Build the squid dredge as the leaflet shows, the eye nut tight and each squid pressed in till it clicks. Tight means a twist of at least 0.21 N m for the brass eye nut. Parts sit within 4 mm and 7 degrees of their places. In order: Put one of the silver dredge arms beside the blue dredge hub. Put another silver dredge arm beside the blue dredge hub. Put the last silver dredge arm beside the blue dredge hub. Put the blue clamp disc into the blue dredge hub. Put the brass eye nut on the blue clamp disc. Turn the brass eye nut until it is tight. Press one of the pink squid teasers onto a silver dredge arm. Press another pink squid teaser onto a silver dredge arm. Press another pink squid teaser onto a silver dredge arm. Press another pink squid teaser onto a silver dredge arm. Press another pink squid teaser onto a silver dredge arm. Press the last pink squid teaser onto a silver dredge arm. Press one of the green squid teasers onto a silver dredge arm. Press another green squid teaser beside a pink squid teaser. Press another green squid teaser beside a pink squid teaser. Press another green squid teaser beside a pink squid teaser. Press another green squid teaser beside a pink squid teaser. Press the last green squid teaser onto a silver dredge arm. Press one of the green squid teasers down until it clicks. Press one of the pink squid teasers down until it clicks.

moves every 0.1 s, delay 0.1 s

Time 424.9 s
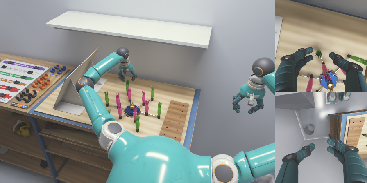C538 R616665429506599514408500539031t500475645i512524647m488523647e650646369 L486708554510595528598495482043t500530645i512471647m488471647e433672483

L498517499490500504500
L499526500486500505500t500496500i500505500m500505500
L500528502485500505500t500495500i500505500m500505500
L500528502486500505500t500494500i500505500m500505500
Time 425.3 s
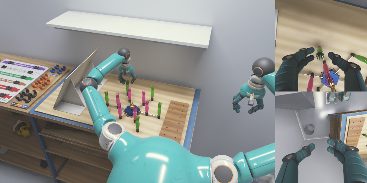C538 R616665429506599514408500538031t500475645i512524647m488523647e650647370 L485715554506599516598497483035t500527646i512475647m488475647e438676487

L501520501490500504500i500505500m500505500
L501510500495500503500t500495500i500505500m500505500
L500504500t500494500i500505500m500505500
L500500500i500505500m500505500
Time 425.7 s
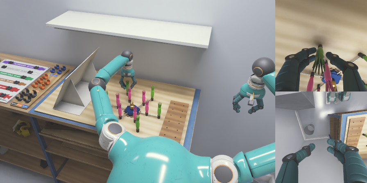C538 R616665429506599514408500539031t500475645i512524647m488523647e650647370 L485724554500600500599500483023t500521646i512480647m488480647e447679491

Lt500495500i500505500m500505500
Lt500495500i500505500m500505500
Lt500499500i500500499m500506500
Lt500485493i500512495m500511495
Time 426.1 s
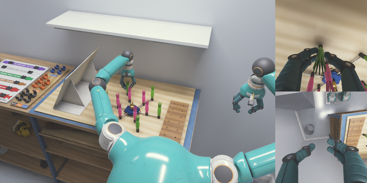C538 R616665429506599514408500538031t500475645i512524647m488523647e650647370 L485724554499600500599501483014t500516646i512484647m488485647e447679491

Lt500470483i500524489m500522489
Lt500467479i500526487m500525486
Lt500472484i500522490m500521490
Lt500472484i500523490m500521490
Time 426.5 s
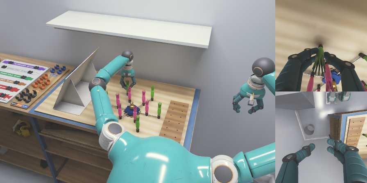C538 R616665429506599514408500539031t500475645i512524647m488523647e650647370 L485724554499600500598501483010t500513645i512486646m488487646e447679491

Lt500469481i500526487m500524487
Lt500472483i500524489m500522489
L500498500t500473485i500523490
L500497501
L500496501
Lt500472484i500524489
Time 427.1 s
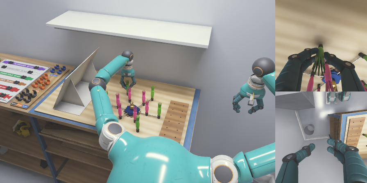C538 R616665429506599514408500539031t500475645i512524647m488523647e650647370 L485723554499600500598501483010t500513645i512486646m488487646e447679491

Li500523489
hold
hold
hold
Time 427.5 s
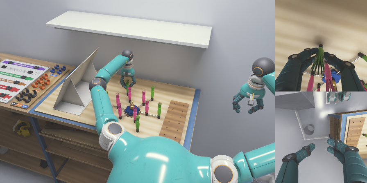C538 R616665429506599514408500539031t500475645i512524647m488523647e650647370 L485723554500600500598500483010t500513645i512486646m488487646e448679491

hold
hold
hold
hold
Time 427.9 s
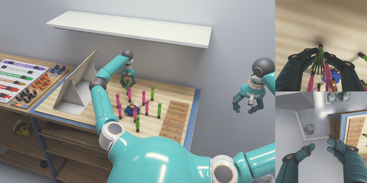C538 R616665429506599514408500539031t500475645i512524647m488523647e650647370 L485723554499600500599501483010t500513645i512486646m488487646e448679491

L499501500
L498503500
L498505499
L499505499
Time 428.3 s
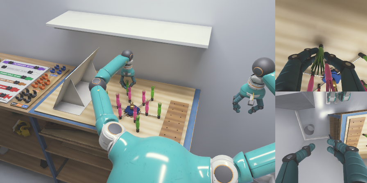C538 R616665429506599514408500539031t500475645i512524647m488523647e650647370 L485723554499600500599501483010t500513645i512486646m488487646e447679491

L500506500t500471483i500525488m500523488
L500508501t500468480i500528486m500526486
L500510500t500465477i500530484m500529484
L499512500t500464475i500532483m500530483
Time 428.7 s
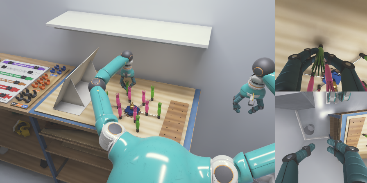C538 R616665429506599514408500538031t500475645i512524647m488523647e650647370 L485724554500600501599500483010t500513644i512486646m488487646e447679491

L499515501
L499516501t500464475i500531484
L499517501
hold
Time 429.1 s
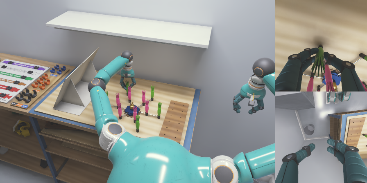C538 R616665428506599515408499539031t500475645i512524647m488523647e650647370 L485725554500600501599500483009t500513644i512486646m488487645e446680491

hold
L499502502499500500500
hold
hold
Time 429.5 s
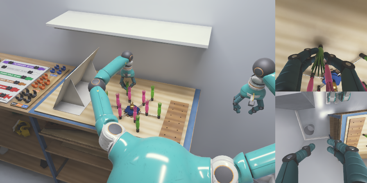C538 R616665429506599514408500539031t500475645i512524647m488523647e650647370 L485724554500600501599501483009t500513644i512486646m488487645e447680491

L499503501
hold
hold
R500501501
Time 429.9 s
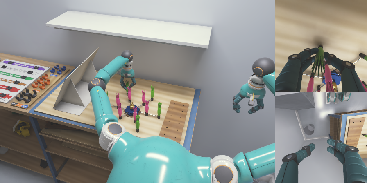C538 R616665429506599514408500539031t500475645i512524647m488523647e650647370 L485724554500600501599500483009t500513644i512486646m488487646e446680491

hold
hold
L499502500499500500500t500467478i500528486m500527486
Lt500484492i500514495m500513495
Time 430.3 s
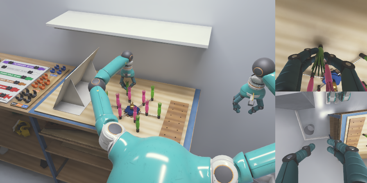C538 R616665429506599514408500538031t500475645i512524647m488523647e650647370 L485724554500600501599500483009t500513644i512486646m488487646e446679491

Lt500501500i500500501m500500501
Lt500501500i500498500m500498500
Lt500502500i500497500m500497500
Lt500502500i500496500m500496500
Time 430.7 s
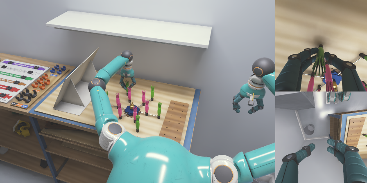C538 R616665429506599514408500539031t500475645i512524647m488523647e650647370 L485724554500600500599500483013t500516645i512485646m488486646e447679491

Lt500510500i500490500m500489500
Lt500518500i500484500m500482500
Lt500515500i500488500m500486500
Lt500508500m500492500
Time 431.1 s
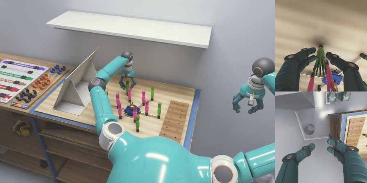C538 R616665429506599514408500539031t500475645i512524647m488523647e650647370 L485725554500600500599500483031t500524645i512476646m488477646e446680491

Lt500501501
L500500498500499500500
L500499492500496500500
L500499486500492500500
